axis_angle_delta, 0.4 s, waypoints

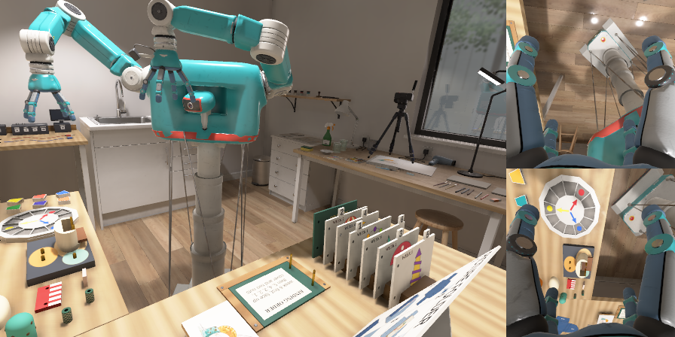R 296 -453 352, 0 0 -100, 0 100 0, 126, tips 0 -73 123, 72 0 123, 0 72 123, -72 0 123. L 349 -58 432, 0 0 -100, 0 -100 0, 126, tips 0 73 123, 73 0 123, 0 -73 123, -73 0 123. Base. Camera 1167 207 477, -96 -1 -29, -3 100 5

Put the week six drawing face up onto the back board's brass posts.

right rotation: -0.93 -0.35 -0.10 0.2
left position: 0.0 0.0 0.0
base: 6.1 -0.3 9.0
